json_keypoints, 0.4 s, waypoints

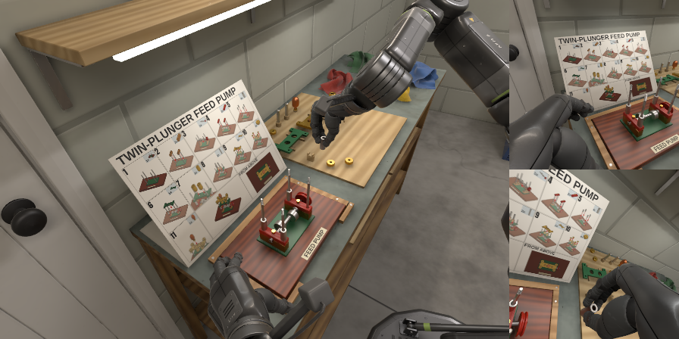R 460 -218 199, 5 -6 -100, 67 -74 8, 4, tips 14 36 124, 24 54 125, 6 57 125, -11 43 56, -22 42 51. L 519 138 152, -13 -60 -79, -89 43 -18, 96, tips 15 12 123, 21 -106 124, 4 -106 125, -13 -107 122, -28 -104 102. Base. Camera 426 362 610, 26 -71 -65, -96 -28 -8
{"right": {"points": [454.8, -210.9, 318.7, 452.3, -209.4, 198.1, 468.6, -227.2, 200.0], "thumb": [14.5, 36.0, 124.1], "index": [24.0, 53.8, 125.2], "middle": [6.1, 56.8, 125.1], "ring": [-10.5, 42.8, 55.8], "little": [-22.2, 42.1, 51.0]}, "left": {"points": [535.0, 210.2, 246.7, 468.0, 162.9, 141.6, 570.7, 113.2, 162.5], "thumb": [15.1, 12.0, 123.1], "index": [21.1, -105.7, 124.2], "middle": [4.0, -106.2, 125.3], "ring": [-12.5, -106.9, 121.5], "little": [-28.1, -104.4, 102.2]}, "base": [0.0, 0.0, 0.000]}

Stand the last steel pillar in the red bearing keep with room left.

{"right": {"points": [469.1, -119.0, 330.6, 468.5, -118.3, 210.2, 482.1, -132.9, 211.7], "thumb": [15.0, 45.9, 121.1], "index": [22.6, 49.2, 123.6], "middle": [5.9, 51.6, 122.6], "ring": [-10.7, 42.9, 55.4], "little": [-21.8, 42.1, 51.1]}, "left": {"points": [534.7, 211.4, 246.5, 467.7, 164.0, 141.5, 570.5, 114.4, 162.4]}, "base": [-0.1, -0.2, 0.000]}
